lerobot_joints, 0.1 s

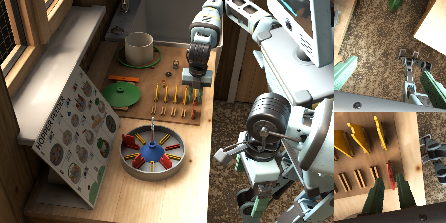R joints 126 71 -121 139 82 -76 -8, 317 -294 92, 0 1 -100, -97 26 0, 22. L joints 16 126 25 110 131 -94 31, 359 376 398, 0 0 -100, 0 -100 0, 110. Torso joints 459. Base. Camera 633 862 1082, -13 -73 -67, -99 15 4
{"right_j1.pos": 125.9, "right_j2.pos": 71.2, "right_j3.pos": -120.7, "right_j4.pos": 139.0, "right_j5.pos": 81.8, "right_j6.pos": -75.6, "right_j7.pos": -7.7, "right_grip.pos": 20, "left_j1.pos": 16.5, "left_j2.pos": 126.3, "left_j3.pos": 25.5, "left_j4.pos": 109.6, "left_j5.pos": 131.0, "left_j6.pos": -94.2, "left_j7.pos": 30.9, "left_grip.pos": 100, "t1.pos": 459.3, "forward.pos": 0.0, "left.pos": 0.0, "turn_left.pos": 0.0}

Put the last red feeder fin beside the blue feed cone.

{"right_j1.pos": 125.3, "right_j2.pos": 71.0, "right_j3.pos": -121.0, "right_j4.pos": 138.7, "right_j5.pos": 81.1, "right_j6.pos": -75.2, "right_j7.pos": -7.6, "right_grip.pos": 20, "left_j1.pos": 16.4, "left_j2.pos": 126.3, "left_j3.pos": 25.5, "left_j4.pos": 109.6, "left_j5.pos": 131.0, "left_j6.pos": -94.2, "left_j7.pos": 30.9, "left_grip.pos": 100, "t1.pos": 459.3, "forward.pos": -0.1, "left.pos": 0.0, "turn_left.pos": 0.0}
